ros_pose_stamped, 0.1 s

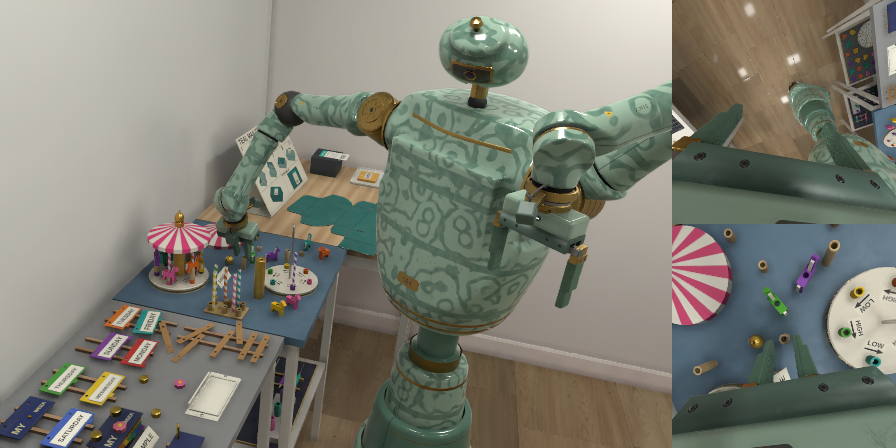R 157 -614 57, -33 -18 -93, -49 87 1, 25. L 300 351 502, 0 0 -100, 0 -100 0, 110. Base. Camera 1086 779 948, -61 -67 -42, -76 64 11
right_pose: {position: {x: 0.1566, y: -0.6136, z: 0.0567}, orientation: {x: 0.251, y: -0.949, z: 0.046, w: 0.186}}
right_gripper: {position: 0.0254}
left_pose: {position: {x: 0.2997, y: 0.3505, z: 0.5022}, orientation: {x: -1.000, y: 0.000, z: 0.000, w: 0.000}}
left_gripper: {position: 0.1100}
base: {forward: 0.0000, left: 0.0000, turn_left: 0.000}

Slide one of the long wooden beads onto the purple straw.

right_pose: {position: {x: 0.1501, y: -0.6175, z: 0.0404}, orientation: {x: 0.251, y: -0.949, z: 0.047, w: 0.185}}
left_pose: {position: {x: 0.2997, y: 0.3504, z: 0.5026}, orientation: {x: -1.000, y: 0.000, z: 0.000, w: 0.000}}
base: {forward: 0.0001, left: 0.0000, turn_left: 0.000}
